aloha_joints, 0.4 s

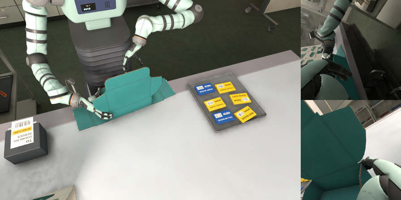R joints 28 24 -13 90 102 -55 42, 539 -69 836, -15 97 -20, 98 13 -13, 81, tips 16 -32 89, 18 110 90, 4 111 91. L joints 49 60 -56 142 56 -73 31, 384 96 844, 36 8 -93, -29 96 -3, 81, tips 13 8 104, 18 -83 105, 3 -87 105. Torso joints 194. Base. Camera 1071 -91 1541, -55 23 -81, 34 94 3
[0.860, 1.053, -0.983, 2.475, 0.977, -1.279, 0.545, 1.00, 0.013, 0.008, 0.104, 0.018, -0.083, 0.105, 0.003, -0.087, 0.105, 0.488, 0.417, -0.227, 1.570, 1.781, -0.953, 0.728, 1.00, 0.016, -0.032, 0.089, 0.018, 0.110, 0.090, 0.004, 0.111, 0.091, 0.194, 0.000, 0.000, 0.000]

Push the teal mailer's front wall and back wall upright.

[0.395, 1.374, -0.777, 2.408, 0.676, -0.406, 0.262, 0.78, 0.012, 0.000, 0.106, 0.018, -0.076, 0.105, 0.004, -0.079, 0.105, 0.487, 0.409, -0.223, 1.560, 1.787, -0.953, 0.704, 0.99, 0.005, -0.031, 0.089, 0.017, 0.109, 0.090, 0.003, 0.110, 0.091, 0.194, 0.000, 0.000, 0.000]
